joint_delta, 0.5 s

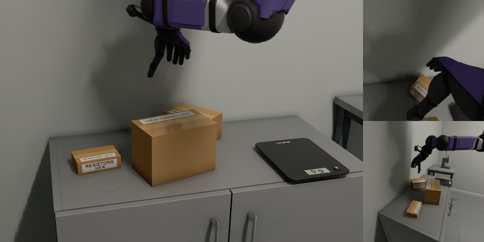R joints -30 18 77 57 -54 14, 548 149 222, 14 18 -97, 80 -61 1, 93, tips 15 -19 118, 21 114 111, 4 117 114, -13 119 111, -29 114 88. Torso joints 524. Camera -645 436 559, 89 -26 -37, -27 -96 2

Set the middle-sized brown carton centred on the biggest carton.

R598477426390579683500t500494497i500504499m500501500r500500500l500500500
